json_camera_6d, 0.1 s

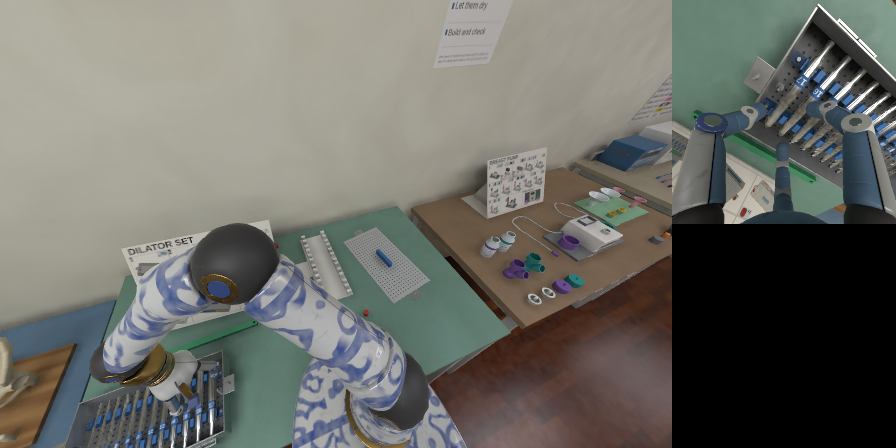R -343 399 565, 10 69 72, -89 39 -24, 59, tips 0 -32 147, 31 20 148, -40 20 149. Base. Camera 769, 0 -72 -70
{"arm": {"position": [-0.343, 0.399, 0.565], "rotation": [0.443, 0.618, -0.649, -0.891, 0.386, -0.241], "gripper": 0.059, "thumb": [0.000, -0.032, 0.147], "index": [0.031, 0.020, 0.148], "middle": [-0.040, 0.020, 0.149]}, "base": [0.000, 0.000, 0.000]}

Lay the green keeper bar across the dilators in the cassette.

{"arm": {"position": [-0.348, 0.379, 0.579], "rotation": [0.638, 0.523, -0.566, -0.766, 0.509, -0.394], "gripper": 0.043, "thumb": [0.000, -0.030, 0.147], "index": [0.026, 0.015, 0.147], "middle": [-0.026, 0.015, 0.147]}, "base": [0.000, 0.000, 0.000]}
